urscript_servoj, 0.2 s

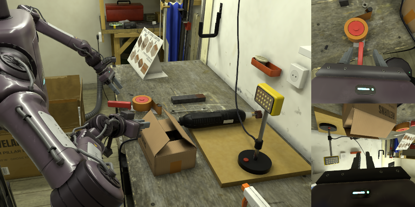R joints 52 60 -108 136 41 -41 40, 430 -51 254, 80 46 -38, -51 86 -5, 15. L joints 84 92 -119 89 -21 18 -113, 465 505 126, 54 -28 -80, -45 -89 0, 60. Torso joints 931. Base. Camera 191 -799 765, 31 82 -48, 94 -34 1
servoj([0.9035, 1.0487, -1.8873, 2.3747, 0.7114, -0.7075, 0.7015]) # right
rq_move(220) # right
servoj([1.4587, 1.5996, -2.0788, 1.5508, -0.3602, 0.3152, -1.9794]) # left
rq_move(115) # left
set_torso([0.931])
set_base([0.000, 0.000, 0.0000])

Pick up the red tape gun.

servoj([0.8670, 0.9440, -1.8709, 2.3435, 0.7878, -0.7599, 0.6642]) # right
servoj([1.4415, 1.6026, -2.0810, 1.5072, -0.3483, 0.3596, -1.9951]) # left
set_base([0.000, 0.000, -0.0004])
